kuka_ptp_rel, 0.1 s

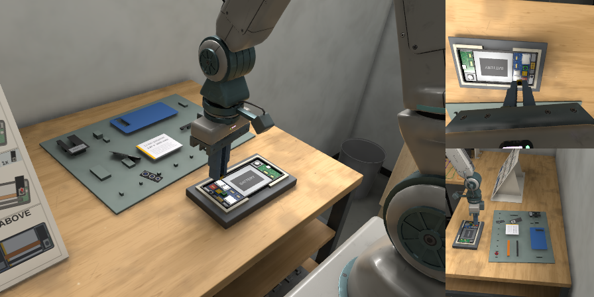R joints 4 20 4 132 -3 28 -6, 424 -5 57, 0 -1 -100, -15 99 -1, 10. Torso joints 528. Camera 33 378 479, 59 -58 -56, -67 -74 7

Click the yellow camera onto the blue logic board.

PTP_REL {A1 -0.88, A2 0.10, A3 -0.44, A4 0.58, A5 0.31, A6 -0.54, A7 2.25}
GRIP(7.0)
